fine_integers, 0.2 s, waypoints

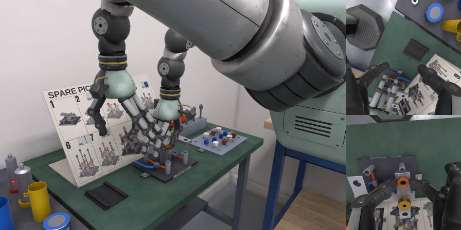R 444 69 112, 1 3 -100, -2 100 3, 19, tips 0 -20 144, 23 78 145, 0 17 146, -23 78 145. L 423 272 223, 1 0 -100, 90 44 1, 50, tips 0 35 145, 23 -99 133, 0 -33 147, -23 -96 135. Base. Camera -47 613 463, 62 -71 -33, -75 -66 2
44409,6878,11207,-340,31348,530,1947,0,-1977,14424,2303,7793,14524,0,1741,14618,-2303,7794,14523,42286,27192,22279,16607,26589,146,4960,0,3460,14485,2303,-9871,13259,0,-3270,14666,-2303,-9562,13513,0,0,0

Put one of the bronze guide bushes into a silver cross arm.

44363,6228,13137,-357,31387,322,3357,0,-2838,14429,2303,8743,14024,0,2586,14620,-2303,8744,14024,42276,27204,22281,16574,26650,3,5037,0,3500,14489,2303,-10356,12789,0,-3324,14679,-2303,-9957,13156,6,-38,-5
